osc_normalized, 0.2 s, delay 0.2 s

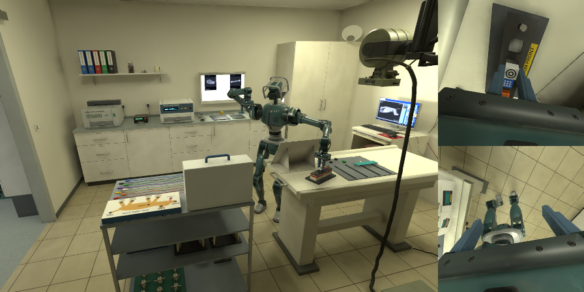R 319 -149 429, 0 0 -100, 0 -100 0, 110. L 418 608 102, 0 0 -100, -29 -96 0, 23. Base. Camera 2185 1033 876, -73 -60 -34, -63 77 -1

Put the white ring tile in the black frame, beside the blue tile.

[0.000, 0.000, 0.000, 0.000, 0.000, 0.000, -1.00, -0.001, -0.006, -0.027, -0.014, -0.003, 0.014, 0.72, 0.000, 0.000, 0.000]
